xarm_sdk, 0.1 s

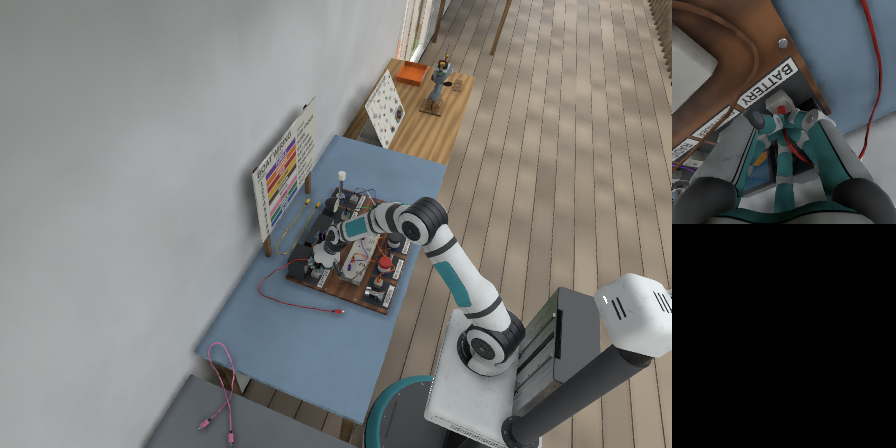R 665 -222 872, 33 1 -94, 94 1 33, 1, tips 0 -8 144, 9 -3 145, 4 8 145, -4 8 145, -9 -2 145. Base. Camera 299 633 2196, 22 -62 -76, -93 -38 4
arm.set_servo_cartesian([664.6, -222.0, 871.5, 160.6, -0.1, 90.9])
arm.set_gripper_position(5)
arm.move_thumb(0.0, -7.7, 143.9)
arm.move_index(8.5, -2.8, 145.1)
arm.move_middle(4.4, 7.7, 144.6)
arm.move_ring(-3.9, 8.0, 145.2)
arm.move_little(-9.0, -1.9, 144.5)
base.move(0.0, 0.0, 0.0)

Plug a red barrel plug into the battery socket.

arm.set_servo_cartesian([665.2, -222.2, 871.6, 160.0, 0.1, 90.9])
arm.set_gripper_position(189)
arm.move_thumb(0.0, 18.3, 121.9)
arm.move_index(-28.4, 9.2, 107.1)
arm.move_middle(-16.6, -23.3, 107.6)
arm.move_ring(17.6, -24.0, 107.2)
arm.move_little(27.0, 8.1, 107.5)
base.move(0.2, 0.0, 0.0)
